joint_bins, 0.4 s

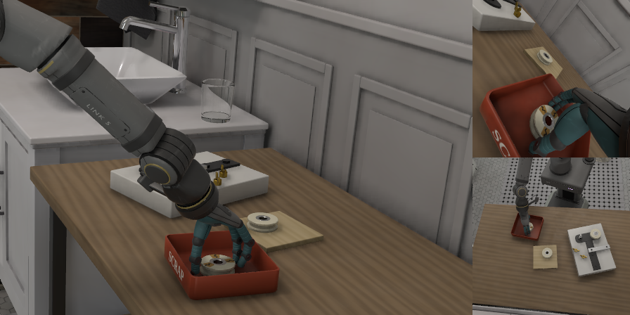R joints 29 26 22 108 33 19 -63, 537 -13 868, 0 0 -100, 92 39 0, 66, tips 13 0 105, 20 78 106, 5 78 106. Torso joints 498. Base. Camera 318 -1103 1390, 20 93 -30, 98 -19 8

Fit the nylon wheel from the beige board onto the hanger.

113 114 116 120 116 145 152 211 128 128 128 128 128 128 128 128 128 128 128 128 128
